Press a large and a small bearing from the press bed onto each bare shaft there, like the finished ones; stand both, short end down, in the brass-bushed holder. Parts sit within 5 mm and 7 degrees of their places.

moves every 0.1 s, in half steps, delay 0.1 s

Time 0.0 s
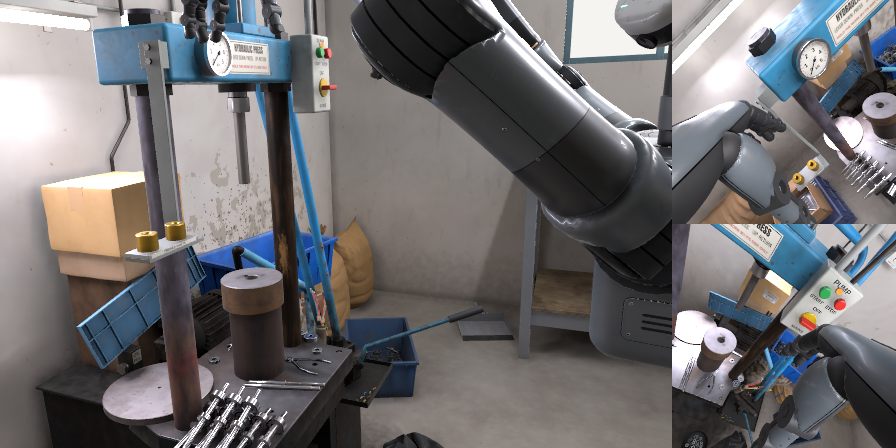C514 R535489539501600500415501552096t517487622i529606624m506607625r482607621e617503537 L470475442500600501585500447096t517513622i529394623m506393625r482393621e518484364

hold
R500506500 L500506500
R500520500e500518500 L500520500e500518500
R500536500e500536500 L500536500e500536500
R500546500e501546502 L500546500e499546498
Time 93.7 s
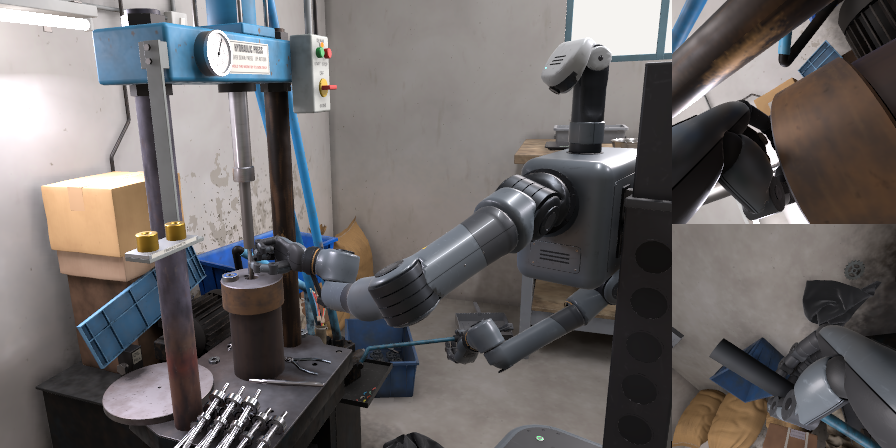C514 R585680618482500598494600498018t517529624i525564624m506564624r486564621e671623577 L445590545405502468531525408000t517467607i525446609m506456571r487459563e525577454

Lm500500497
Lm500500497r500500497
hold
Li499508495m500500497r500499497
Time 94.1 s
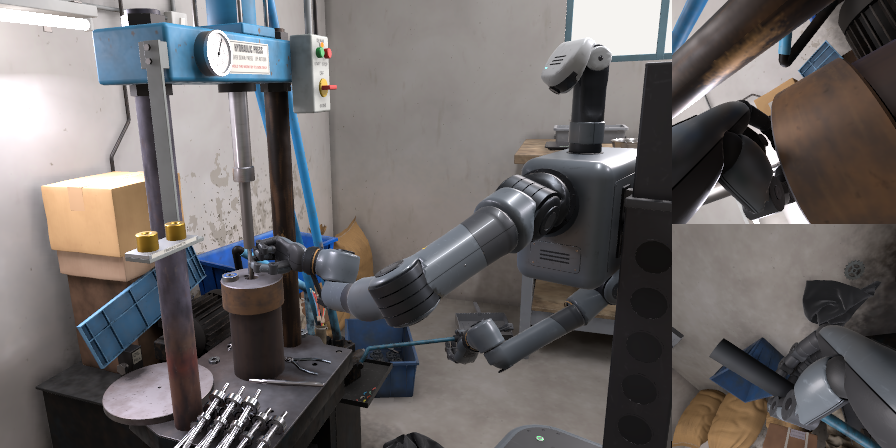C514 R585680618482500598494600498018t517529624i525564624m506564624r486564621e671623577 L446590545405502469531525408000t517466607i525447609m506456567r487459559e525577454

hold
Rt502514496 L497500502
Lm500499498r500499499
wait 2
R499488498501502492500
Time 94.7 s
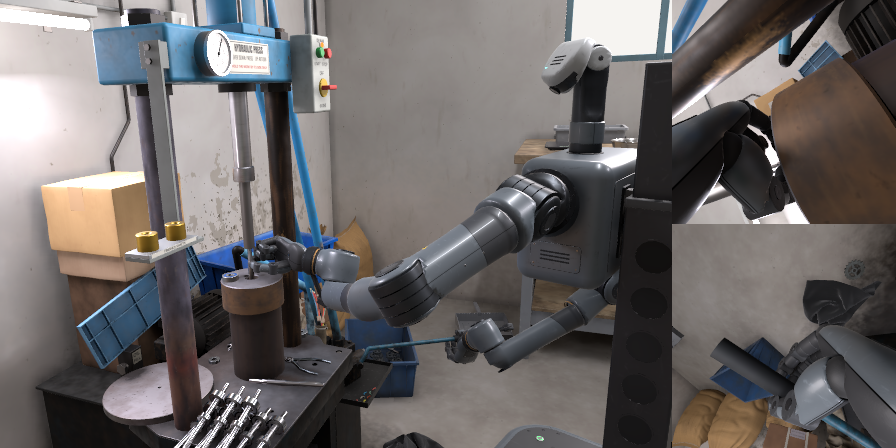C514 R585680618482500598494600498017t517531623i525564624m506564624r486564621e671623577 L446590545405502469531525408000t517466607i524447609m506455564r487458557e525577454

R493464498502502483500t502512497
R488438497504500473500
R481418495507500467500
R472408494507500464500t501508498
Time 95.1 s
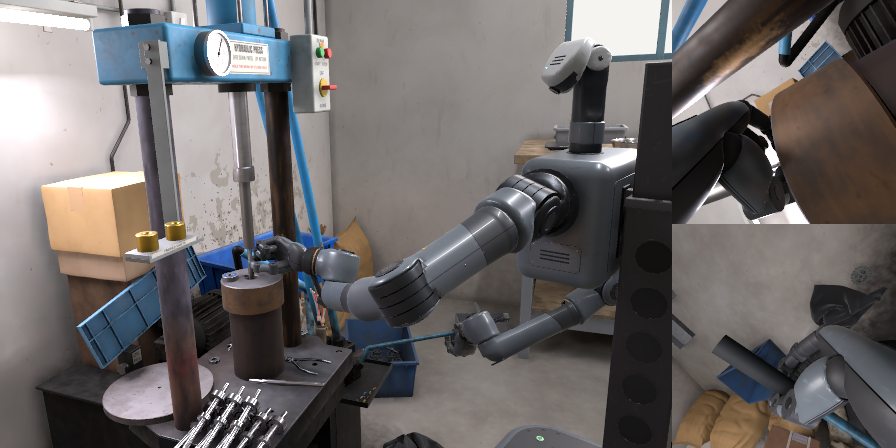C514 R584672618482501598505600500013t518534622i525564624m506564624r486564621e669624576 L445590545405502468531525408000t517466607i524447609m506455564r487458557e525577454

R465406492507500464500t500504499
R458408490507502464500t499501500
R454412491508502465500t498493502
R463432492506502472500t498490502i500495499
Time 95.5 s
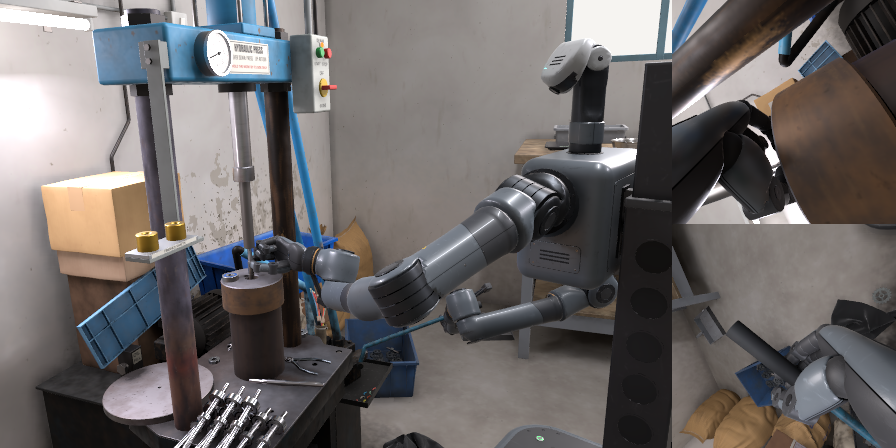C514 R576651617483501598535594505010t518540621i526569625m506564624r486564621e655624575 L445590545405502469531525408000t517466607i524447609m506455564r486458557e525577454

R475454494505500483500t499491502i499492499
R488472497502500493500i499489498
R495484497i499487498
Ri499485498
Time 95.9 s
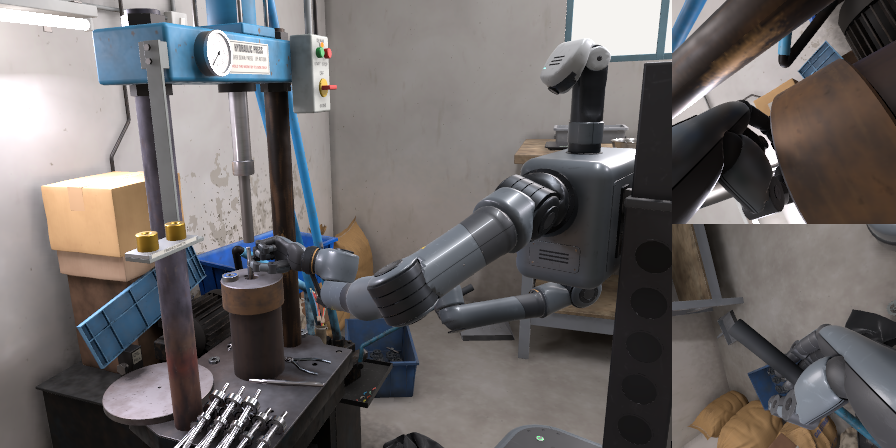C514 R572644616483501599544589507021t517531623i526572626m506565625r486564621e650624575 L445590545405502469531524408000t516466607i524447609m506455564r487458557e524577454

R499492498i499484497m500499500 L502498499
Ri499483497 L502492499
Ri499483496 L502486499
Ri499483496 L502478499
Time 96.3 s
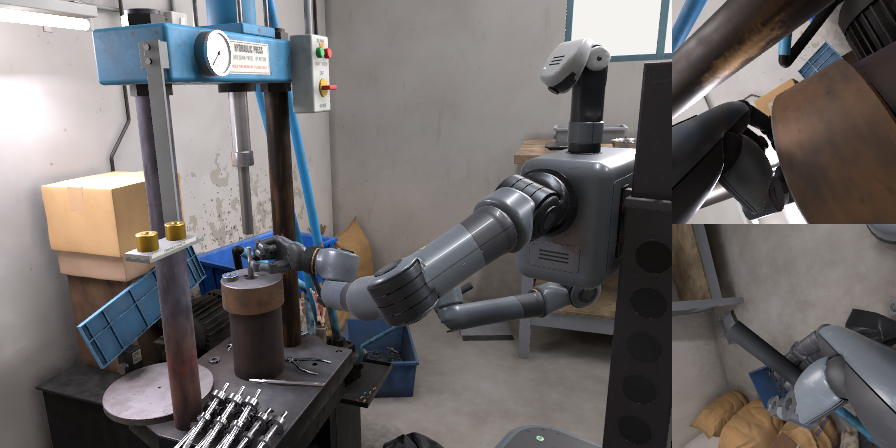C514 R572643616483500599544589507019t517530624i525568626m506564625r486564621e650624575 L445589545405502468531524408000t516466607i524447609m506455564r486458557e524577454

Ri499484496 L502474499
Ri499484496 L500472497
Ri499484495 L500472497
L502472499
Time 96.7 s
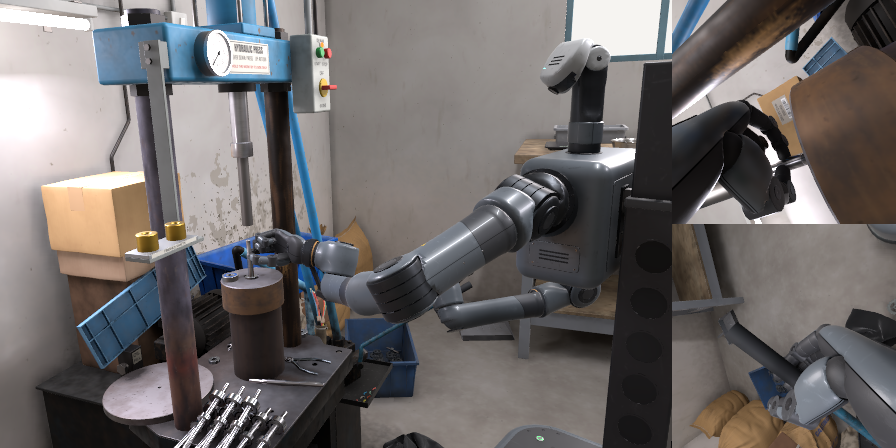C514 R572643616483500599544589507018t517530624i525566625m506564625r486564621e650624575 L445585545405502468531524408000t516466607i524447609m506455564r486458557e524575454

Ri499485495 L503474498
L503474498
Ri499486496 L505472496
L503472498
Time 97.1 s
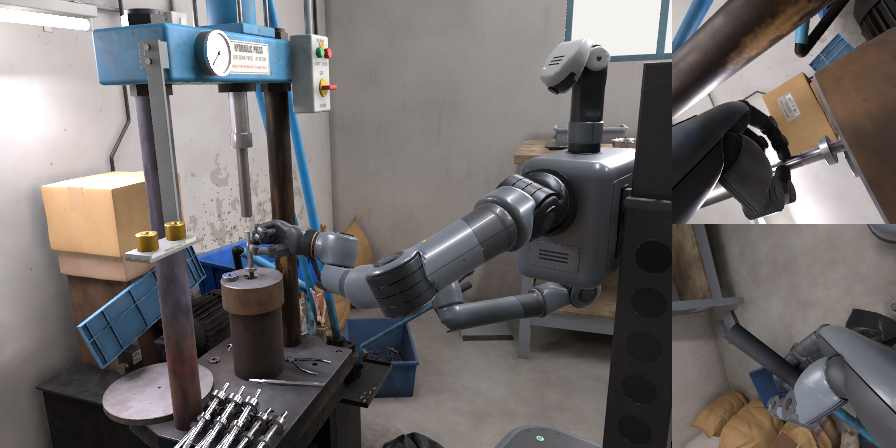C514 R572643616483500599544589507017t517530624i525563624m506564625r486564621e650624576 L446579545405502469531524408000t517466607i524447609m506455564r486458557e524572453

Ri499487497 L503472498t502492497i499509494r500499499e496480495
L503472498
L503472495
L503472495
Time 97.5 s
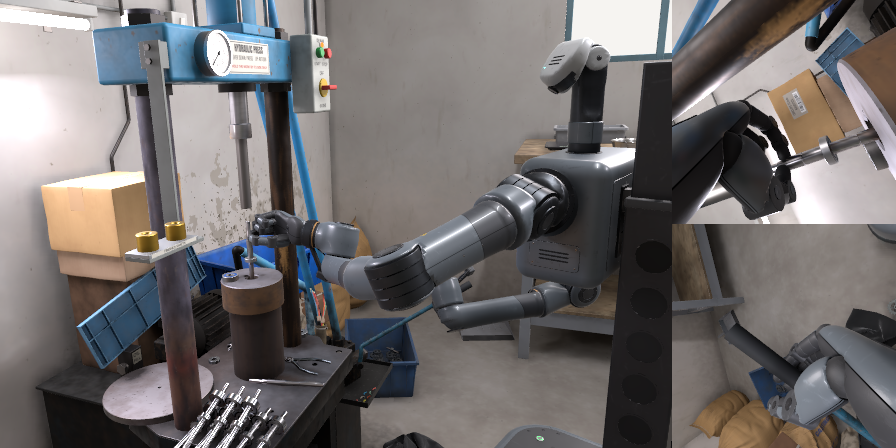C514 R572643616483500599544589507017t517530624i525564625m506564625r486564621e650624576 L446574545405502469531524408000t517466607i524447609m506455564r486457556e523569452

Ri499487496 L503472498
L503472498
L503472498
L505472496
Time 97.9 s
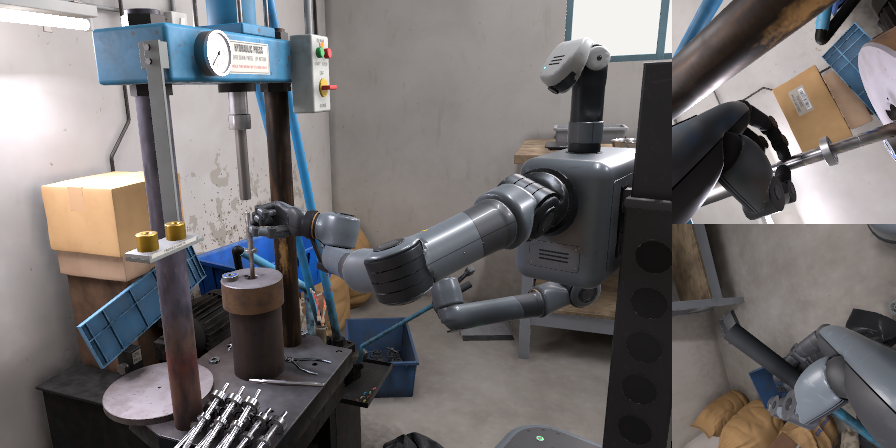C514 R572643616483500599544589507017t517530624i525563625m506564625r486564621e650624576 L446567545405502469531524408000t517466607i524447609m506455564r486457556e523566451

L503472495
L504476492502506496500
Ri499488496 L504480489502512490500
L504488479503526482500
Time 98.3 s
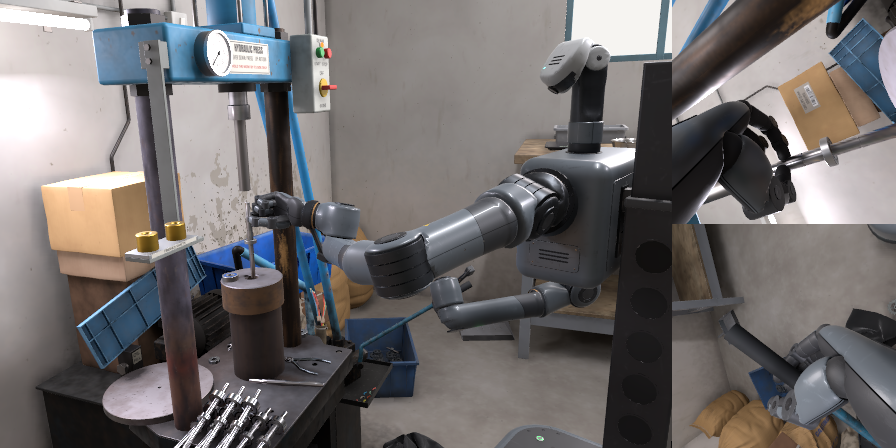C514 R572643616483500599544589507017t517530624i525563624m506564625r486564621e650624576 L447562544404504472529524407000t517466607i524447609m506455564r486457556e524561448

L504494473504538473500
R502498496i499489497 L497502484504542466500e542382459
R506504498498500504500i499489497 L487510503501542463500e526420484
R517526499496500511500i499489497 L474518516497542461500
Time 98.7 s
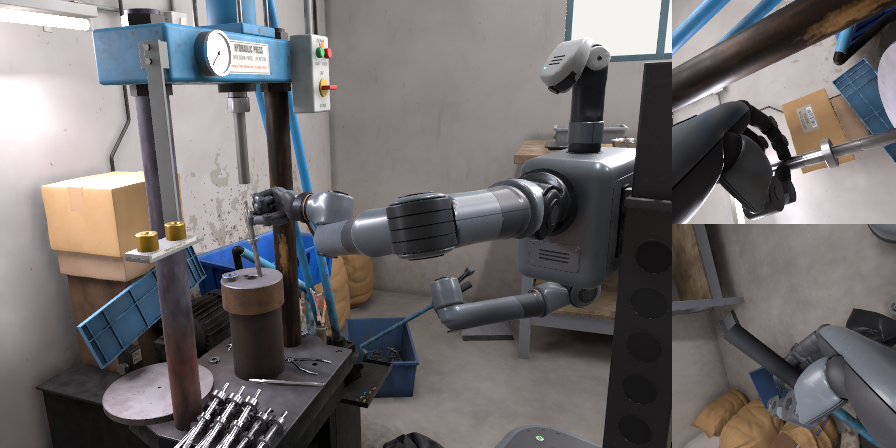C514 R572644616483500599544590508017t517530624i525563624m506564625r486564621e651624576 L447563542403524499507523403000t517466607i524447609m506455564r486457556e532540439

R527542502495500517500i499490497 L468518518496540463500
R526540500495500517500 L475512517497532471500
R519532498496500514500i499492498 L486510514497522480500
R514528499496500511500 L489512512496518485500
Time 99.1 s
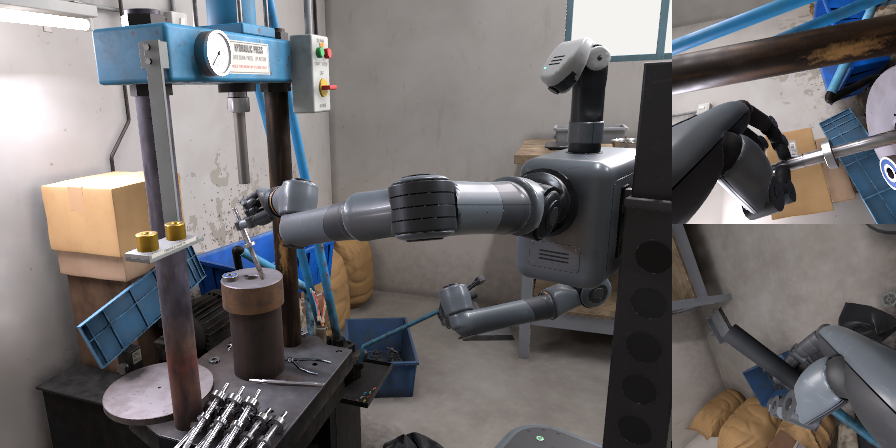C514 R576650617483500599534594506016t517530624i525561624m506564625r486564621e657624575 L442566547413545520489521403000t516466607i524447609m506455564r486457556e530540441

R514528499498500510500i500495499 L488510510496516485500
R514528499498500510500 L488512510496516485500
R516530500496500511500i500498500 L486516514492524481500e477496532
R516532500496500511500i500501500 L487530518487534474500e463508550
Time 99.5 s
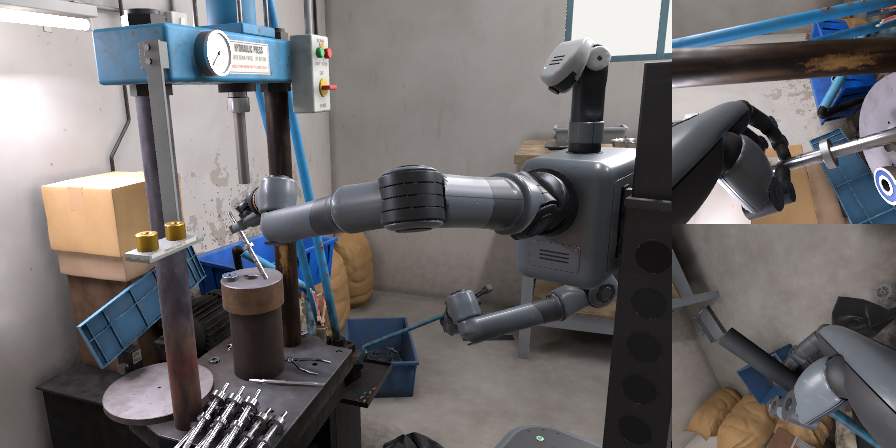C514 R579657617483500598525597504014t517530624i524557623m506564625r486564621e663624575 L439570550424557531477520405000t516466607i524447609m506455564r486457556e525537448

R511524501496500508500i500502500 L489538522482538471500
Ri500501500 L493548521479540471500t503493497i499509493
Ri500504501 L498552520478542472500
R500502500500500500500i500504501 L501556520477542475500
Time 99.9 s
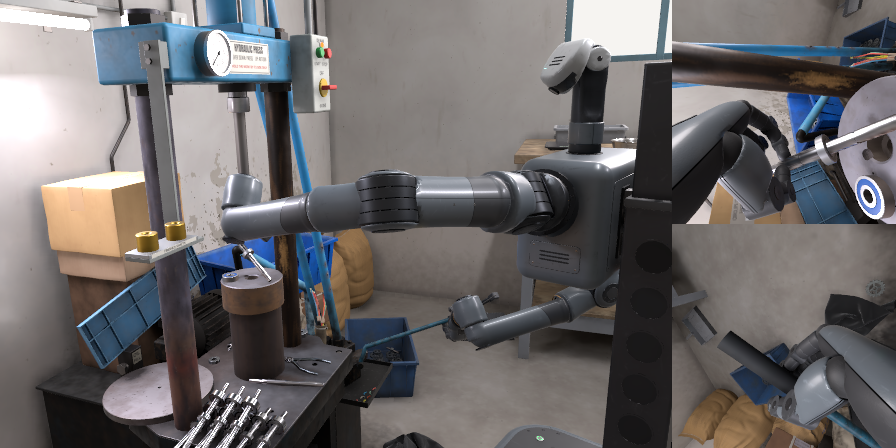C514 R581661617483501598520598503015t517530624i525559624m506564625r486564621e665624575 L437580554448575541454516413000t517466607i524447609m506455564r486457556e515543464

Ri500504501 L504554517478538479500
L506548513481532482500
L506538511484526487500
L505530506488520492500
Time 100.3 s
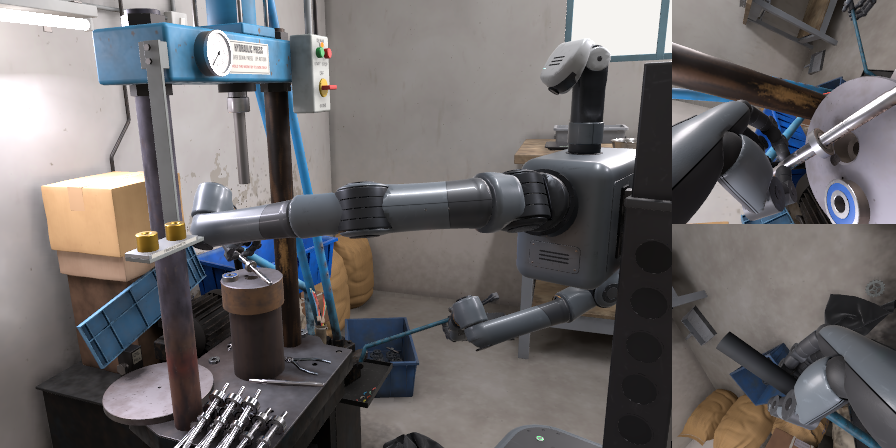C514 R581661617483501598520598503017t517530624i525564625m506564625r486564621e665624575 L439592558472588540434512426000t517467608i524447609m506455564r486457556e509550486

L504522505491516495500
L504518502493512498500
L504514502496508498500
L503510500496506498500t502492497
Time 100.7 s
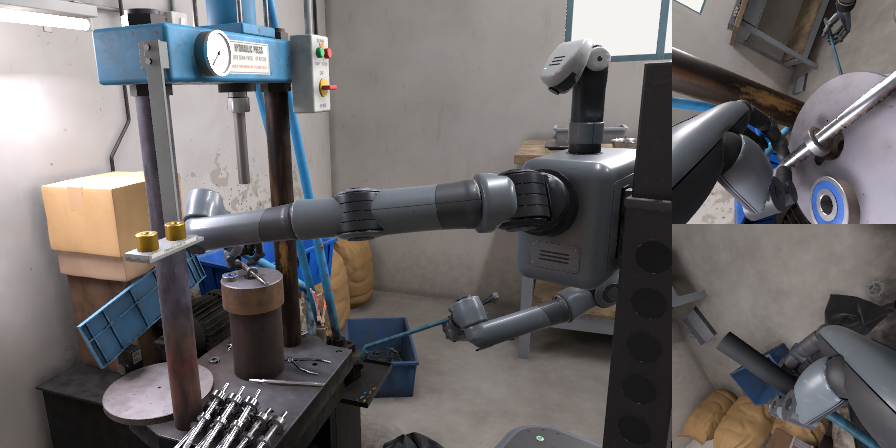C514 R581661617483501599520598503017t517530624i525564625m506564625r486564621e665624575 L440597559480591537426511433000t517467608i524447609m506455564r486457556e510555498

Lt501496499i500504497
Lt501500500i500500501
L500502500t500501500i500499500
Lt500502500i500498500
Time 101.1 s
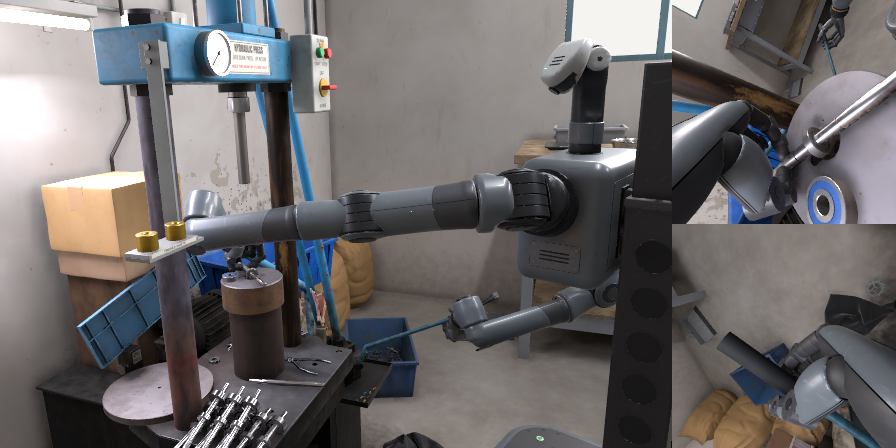C514 R581661617483501599520598503017t517530624i525564625m506564625r486564621e665624575 L441598559481591536425510435000t517467608i525446609m506455564r486457556e510557502

Lt500503500i500497500
Lt500504500i500496500
Lt500509501i501487500m500501504r500502504
Lt500507500i501486500m500502507r500503506
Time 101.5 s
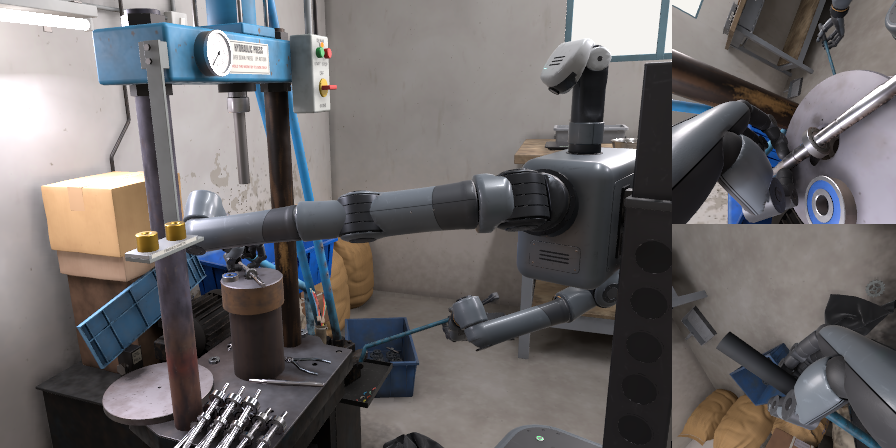C514 R581661617483501598520598503017t517530624i525564625m506564625r486564621e665624575 L441598560481591536425510435005t517471608i525444609m506455564r486457556e510557502

Li501490500m500502508r500502507
Lt500503500i500498500m500500506r500501506
Lt501502500i500502500m500499504r500500505
Lm500499503
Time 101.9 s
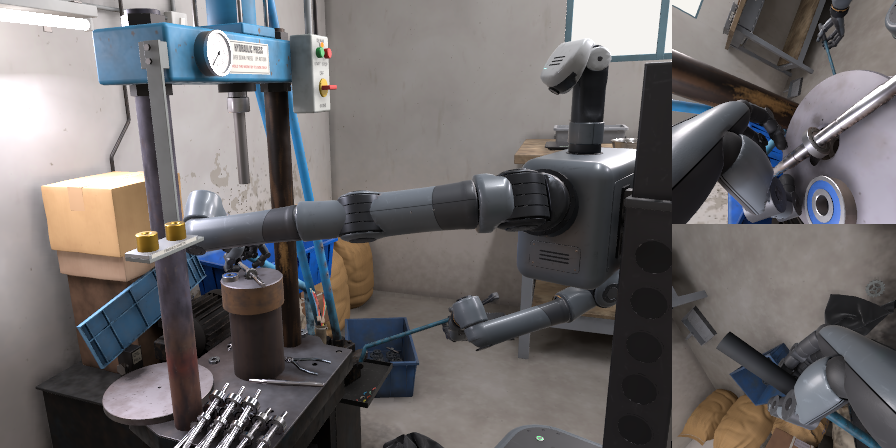C514 R581661617483501598520598503017t517530624i525564625m506564625r486564621e665624575 L441598560481591536425510435016t517477608i526432609m506457572r487460564e510557502

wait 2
Lt500500499
Lt500499500
hold
L502500499
Lt500499500
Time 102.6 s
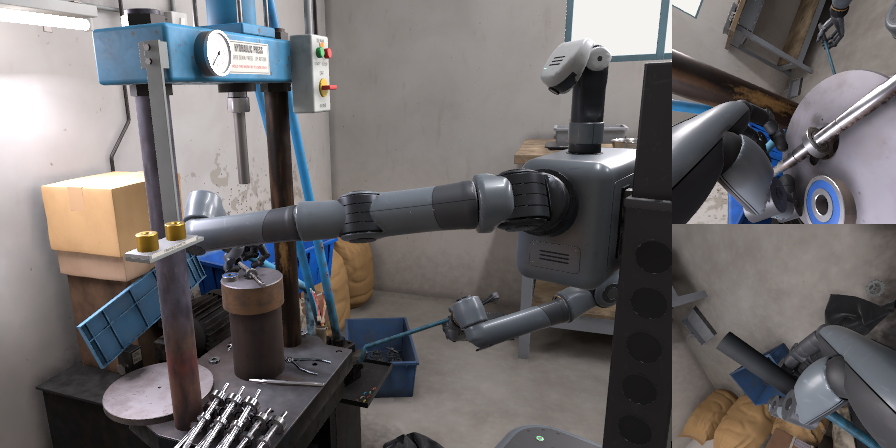C514 R581661617483501598520598503017t517530624i525564625m506564625r486564621e665624575 L441598559481591536425510435016t517477607i526433609m506456575r487459566e510557502

hold
Lt500499500
Lt500497500
L500496500i500503499
L500488500t501495499i500505498m500500497r500500497
L498478504503498500500t500499500i500499500m500500501r500501500
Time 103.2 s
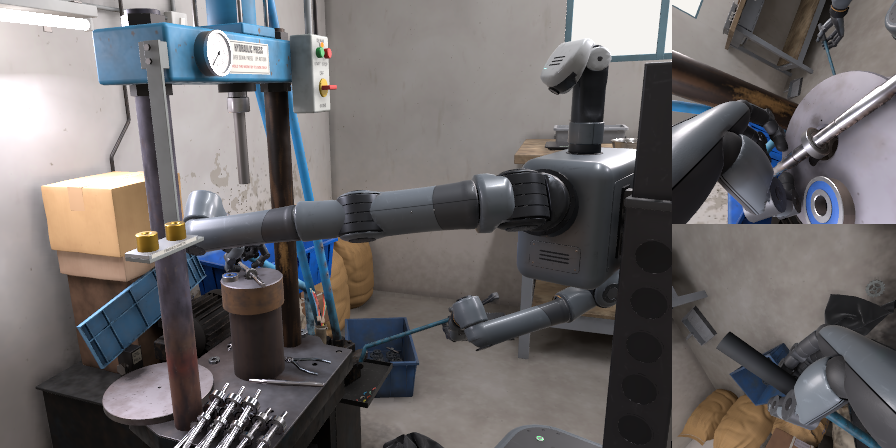C514 R581661617483501598520598503017t517530624i525564625m506564625r486564621e665624575 L441598559481591536425510435012t517474607i526435609m506456575r487459566e510556501

L498470510508496501500i500498501m500500501r500500501
L491470520521488501500r500500502
L483474529535478502500
L477478526544468501500t500501500e502518413
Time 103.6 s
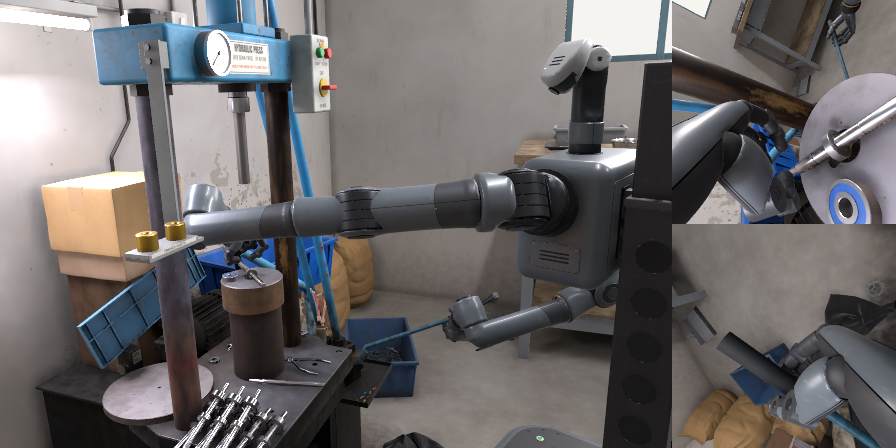C514 R581661617483501599520598503017t517530624i525564625m506564625r486564621e665624575 L440592562479588542428515432012t517473607i526434609m506456575r487460567e509554496

L477474516550460498500e507526400
L479472499549454497500e516532392
L482470484546452494500e525528393
L487474477542452492500e532532403
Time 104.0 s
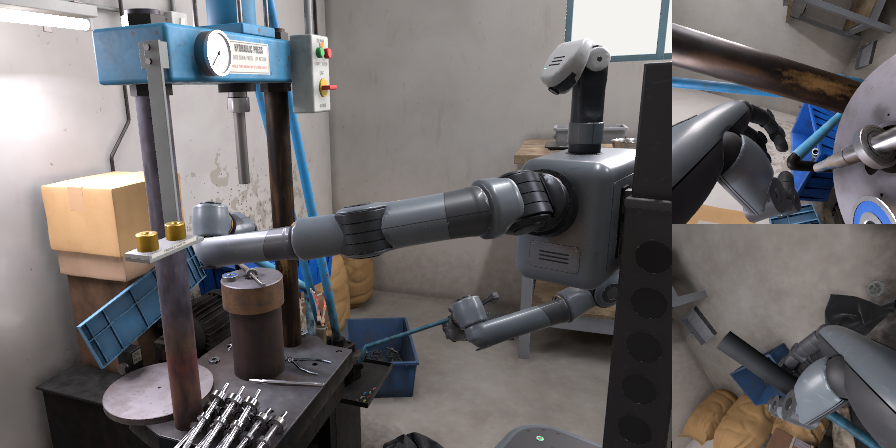C514 R581661617483501599520598503017t517530624i525564625m506564625r486564621e665624575 L434586566465571561448540424012t517474607i526434609m506456575r487460567e511558477

L494480477540452489500e538540413
L498486478536454487500
L503492482529456485500
L507494487526460482500
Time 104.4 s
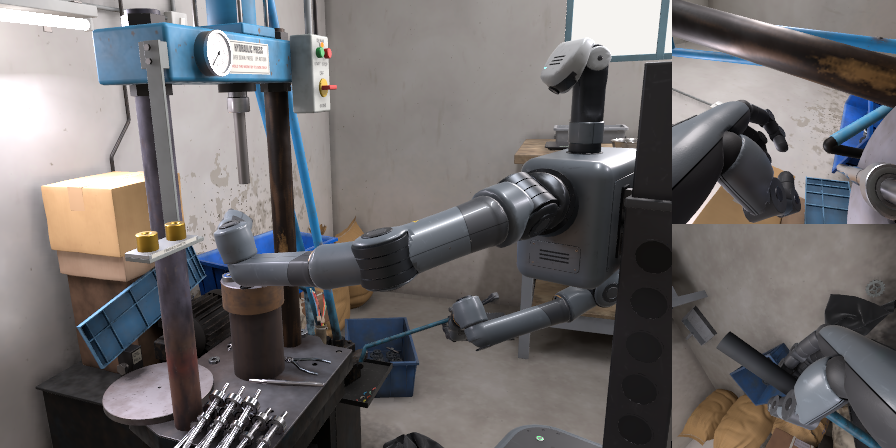C514 R581661617483501598520598503017t517530624i525564625m506564625r486564621e665624575 L432581560446556563483567427012t517474607i526434609m506456575r487460567e521569456

L510496490524460478500
L510500490521460478500
L512500490520460477500
L515498490520458474500
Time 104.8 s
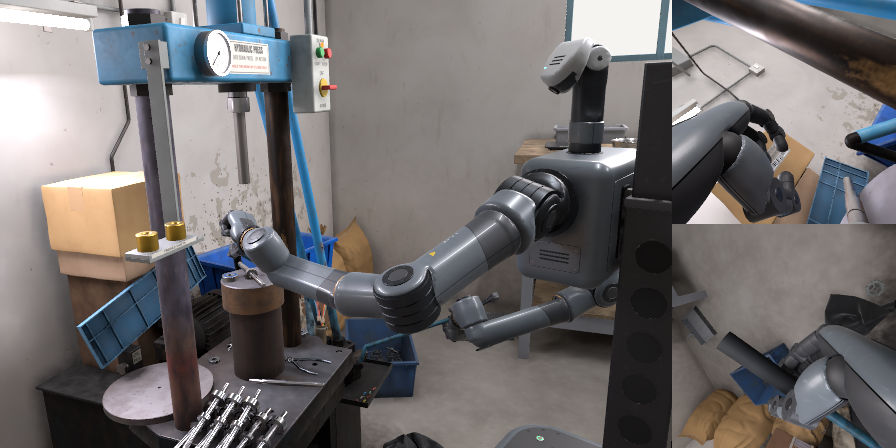C514 R581661617483501599520598503017t517530624i525564625m506564625r486564621e665624575 L434580558439555557511577438012t517474607i526434609m506456575r487460567e527582453

L515498490520454471500
L516500488521450468500
L517500483521446465500e545576582
L519500479523444461500
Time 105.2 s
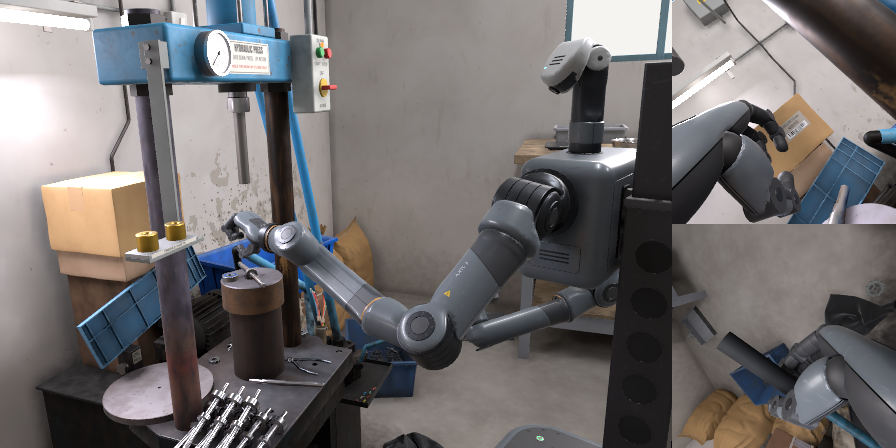C514 R581661617483501599520598503017t517530624i525564625m506564625r486564621e665624575 L438581554435563542551578464012t517474607i526434609m506456575r487460567e540606468

L521502475524442460500
L523504471523440458500
L522506470523440456500
L520510471525440454500
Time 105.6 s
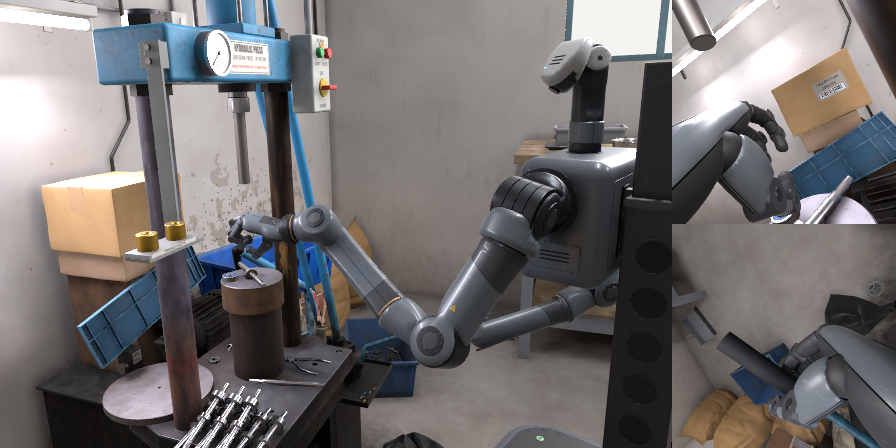C514 R581661617483501599520598503017t517530624i525564625m506564625r486564621e665624575 L443583546441576528580560506012t517474607i526434609m506456575r487460567e545613487

L521516475525442452500e488488584
L519522482523446448500
L514526492520450445500
L510528500519456447500
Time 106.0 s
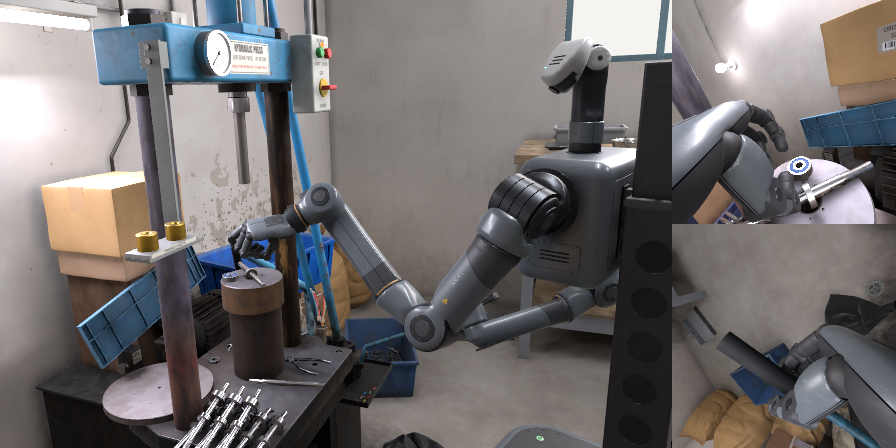C514 R581661617483501598520598503017t517530624i525564625m506564625r486564621e665624575 L447587540458588523585528545012t517474607i526434609m506456575r487460567e544611500

L507530505514466453500
L505526506509478467500
L502518503505488483500
L501510502501494494500
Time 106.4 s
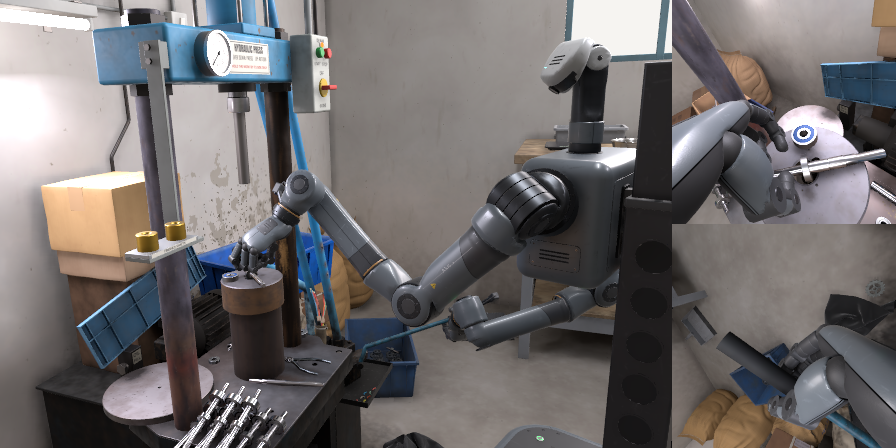C514 R581661617483501599520598503017t517530624i525564625m506564625r486564621e665624575 L450594541483595527574494567012t517474607i526434609m506456575r487460567e539604513

hold
hold
hold
hold
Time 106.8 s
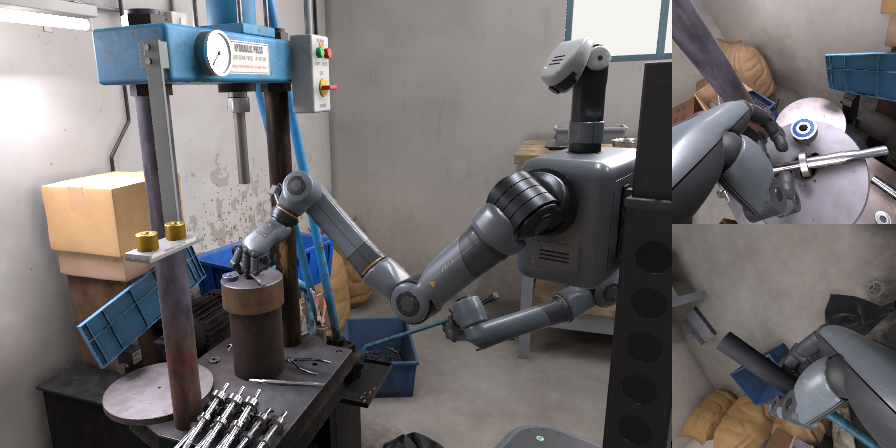C514 R581661617483501599520598503017t517530624i525564625m506564625r486564621e665624575 L450596541485595527572492569012t517474607i526434609m506456575r487460567e539604514

hold
L500498500
hold
L500498500
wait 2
L500502500
L497506500
L497512500502500499500
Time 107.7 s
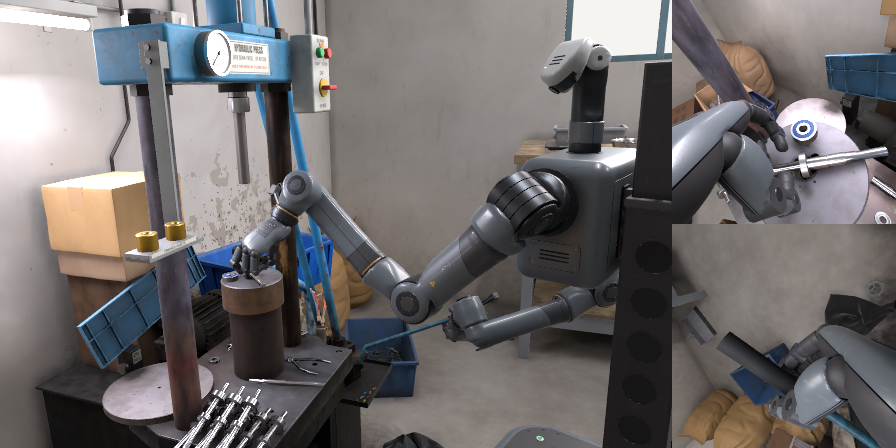C514 R581661617483501598520598503017t517530624i525564625m506564625r486564621e665624575 L450596541485595527572492569012t517474607i526434609m506456575r487460567e539604514

L497514500
L497514500
L500510500
L500506500
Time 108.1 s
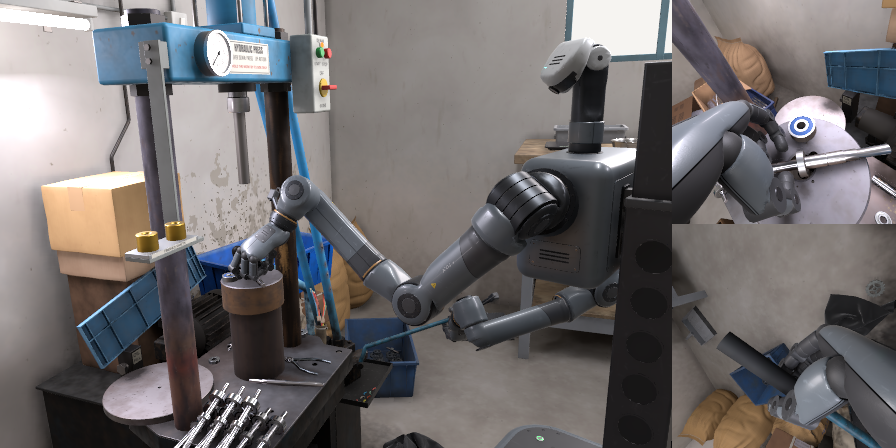C514 R581661617483501598520598503017t517530624i525564625m506564625r486564621e665624575 L449599541486595528571491569012t517474607i526434609m506456575r487460567e540605513

L500504500
hold
L500504500
Lt500497500i500504500
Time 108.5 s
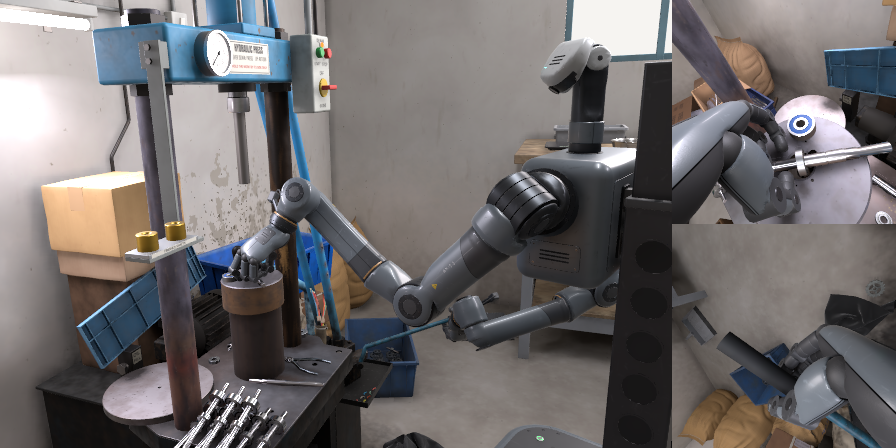C514 R581661617483501598520598503017t517530624i525564625m506564625r486564621e665624575 L449600541485595528572491569012t517474607i526434609m506456575r487460567e540605513

Lt500495500i500505500
Li500505500
Li500505500
Li500505500
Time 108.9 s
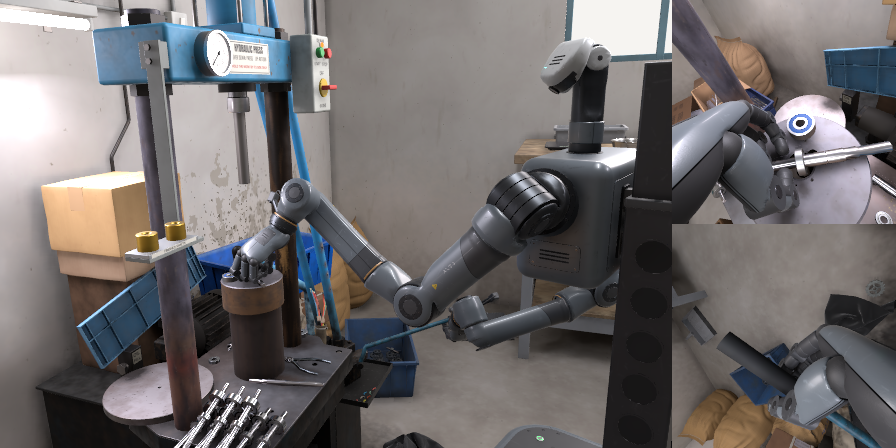C514 R581661617483501598520598503017t517530624i525564625m506564625r486564621e665624575 L449600541485595528572491569005t517469607i525439609m506456575r487460567e540605513

Lt500499500i500505500
Lt500498500i500505500
Lt500497500i500505500
Lt500496500i500505500
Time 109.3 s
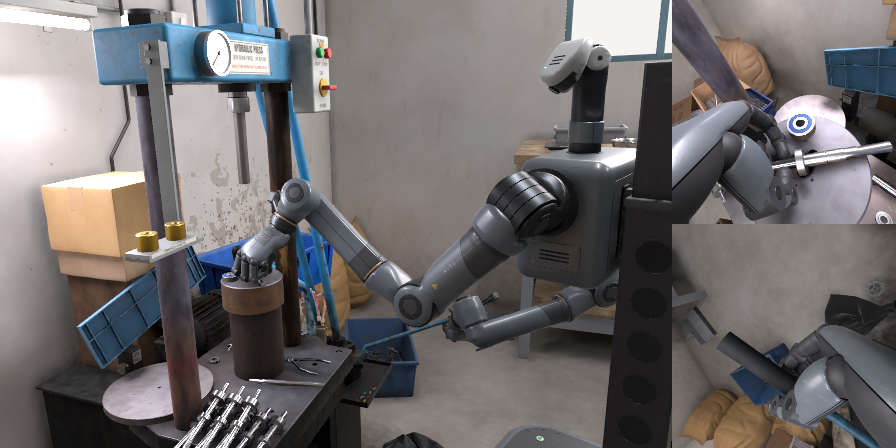C514 R581661617483501598520598503017t517530624i525564625m506564625r486564621e665624575 L449600541485595528572491569001t518468607i525445609m506456575r487460567e540605513

Lt500500499i500501499
L501502502t501497498i500504497m500500498r500500499
Lt501493497i500507495m500500497r500500497
L500502500t501491496i499508495
L500502500m500500497r500500497
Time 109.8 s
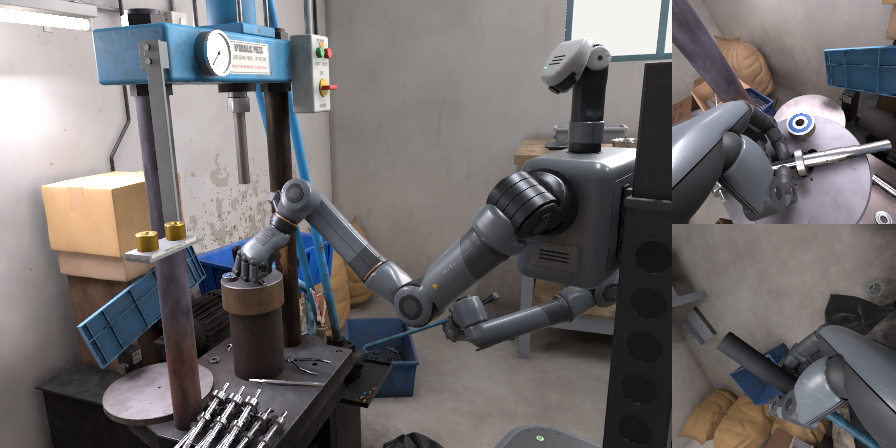C514 R581661617483501598520598503017t517530624i525564625m506564625r486564621e665624575 L449600541485595528571491569000t518467607i525446609m506456573r487460566e541605513

L500504500t501492497m500500497r500500497
Lt501495499i500505498m500500497r500500497
Lm500500497r500500497
Lt501494498i500506497m500500497r500500497
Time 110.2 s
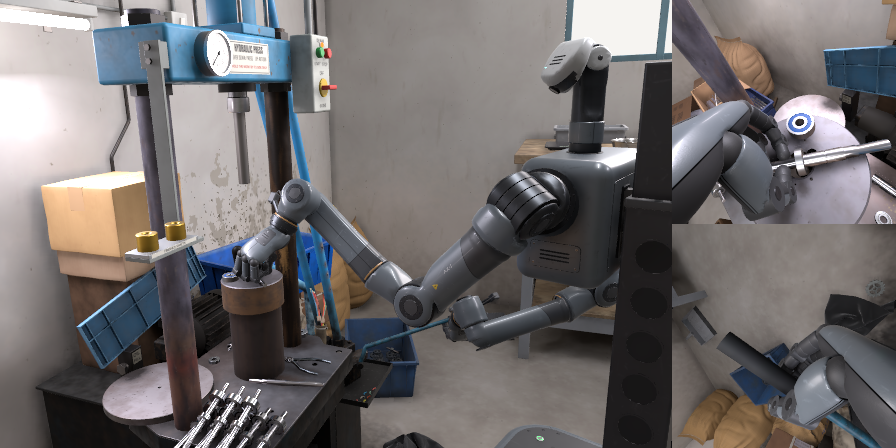C514 R581661617483501599520598503017t517530624i525564625m506564625r486564621e665624575 L449600541485595528572491569000t517467607i525447609m506456569r487459561e541605513

Lm500500497
Lt501492497i499507496m500500497r500499497
Li499508495m500500497
Lt501491496i499509495
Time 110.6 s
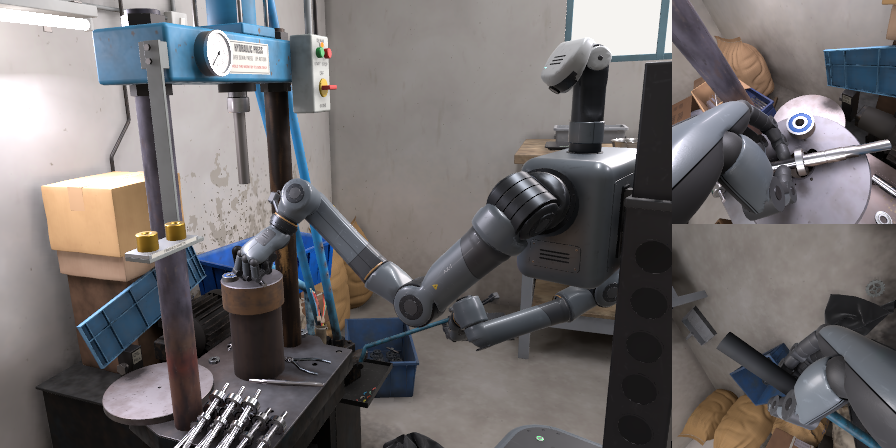C514 R581661617483501599520598503017t517530624i525564625m506564625r486564621e665624575 L449600541485595528571491569000t517467607i525447609m506456566r487459559e541605513

Lt502491496m500499498r500499499
L500500500
L500498500r500499499
L500494500t502492497i500508495
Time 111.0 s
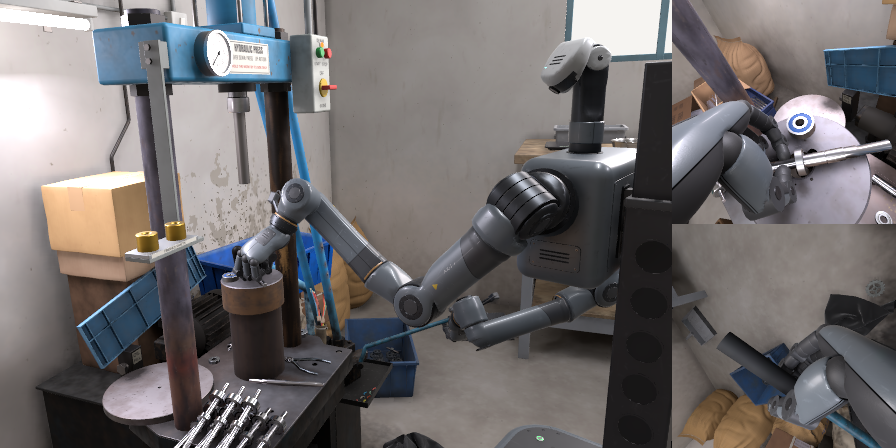C514 R581661617483501598520598503017t517530624i525564625m506564625r486564621e665624575 L449600541485595528571491569000t517467607i524447609m506455563r487458557e541605513

L500482500t501495498i499505497
L500468500t501496498i500504497
L500454500498502501500t501495498
L499450498495506504500i500505497
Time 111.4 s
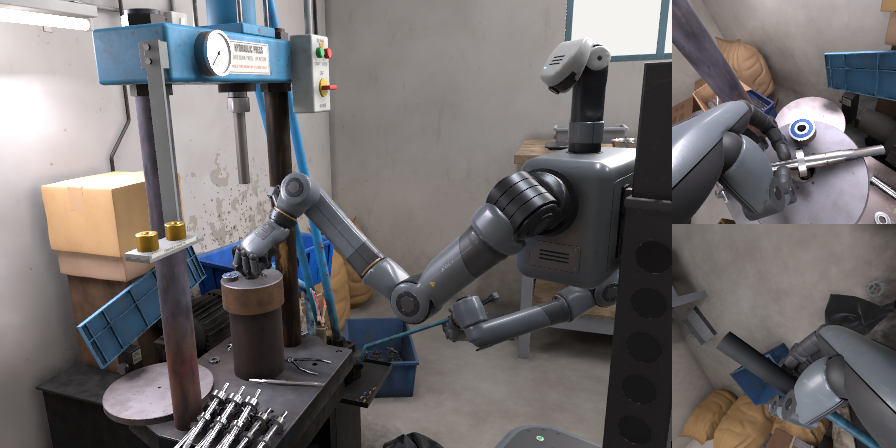C514 R581661617483501598520598503017t517530624i525564625m506564625r486564621e665624575 L449594541486595527572491569000t517467608i525446609m506455563r486457556e538603514

L495454497491516507500t502494498
L492464496483526511500t502493497i500507496
L492474496476538514500t502492496
L495484497470544517500t502491496i499509494
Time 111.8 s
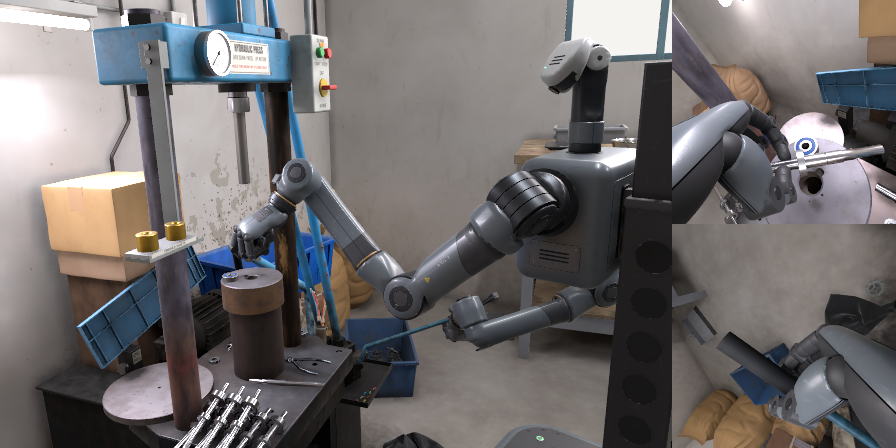C514 R581661617483501599520598503017t517530624i525564625m506564625r486564621e665624575 L448587540483597520581502558000t517467608i525446610m506455563r486457556e536601513

L502486499467546519500t502490496
L510484502464544519500
L517482509461542516500
L520480512459542513500e492502458
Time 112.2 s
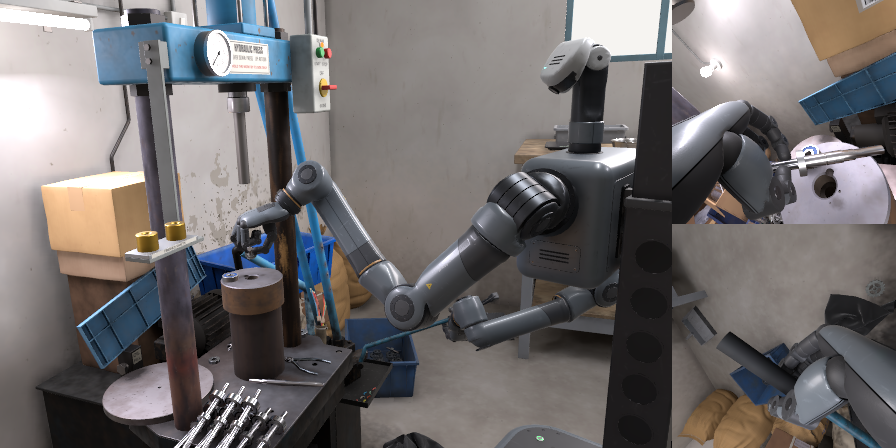C514 R581661617483501598520598503017t517530624i525564625m506564625r486564621e665624575 L449583540473596498594527519000t517467608i525446610m506455563r486457556e535604502

L517478517456540512500
L512476521456540512500
L504474525456538512500
L498472527455538511500
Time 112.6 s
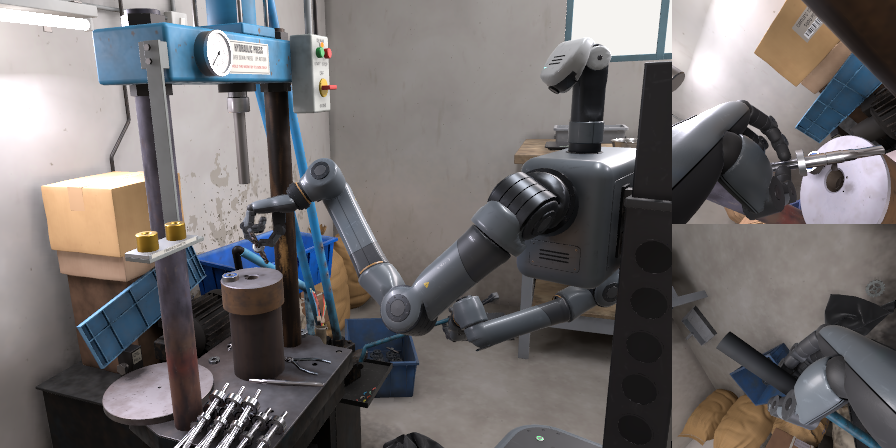C514 R581661617483501599520598503017t517530624i525564625m506564625r486564621e665624575 L451578543461589476592535480000t517466608i525446610m506455563r486457556e531602495

L493472526455536511500
L487472526455536511500
L482474519453536509500
L477476516453536509500
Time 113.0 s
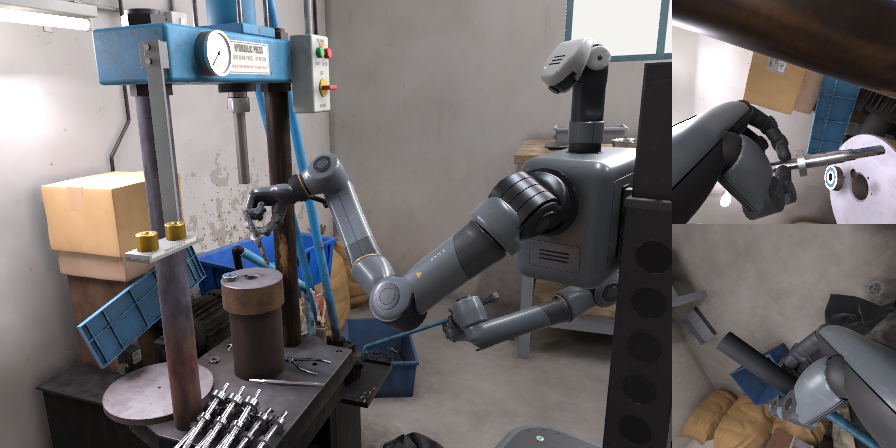C514 R581661617483501599520598503017t517530624i525564625m506564625r486564621e665624575 L448572548448576461581529449000t517466608i525446610m506455563r486457556e527598493

L472480510453536509500
L469482507452534510500
L467486506452534510500
L463490509452534508500
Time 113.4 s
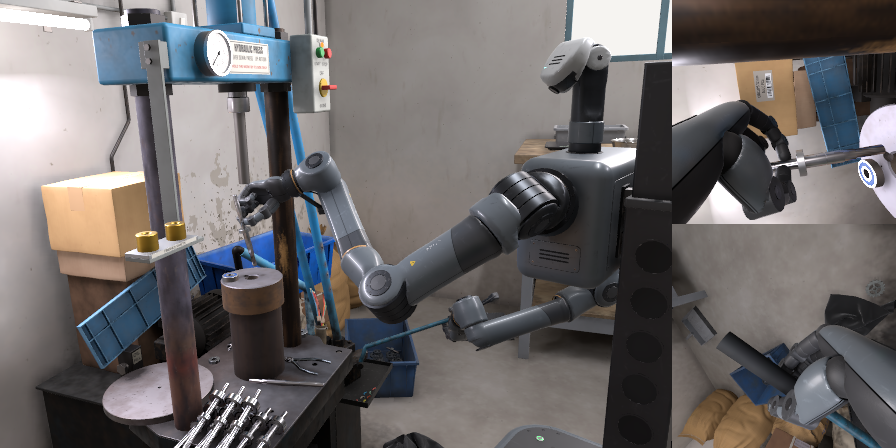C514 R581661617483501598520598503017t517530624i525564625m506564625r486564621e665624575 L441568549432555452563510423000t517466608i525446610m506455563r486457556e522591488

L462494510451532506500
L466500512451530506500
L472508512458526505500
L478512510468520502500
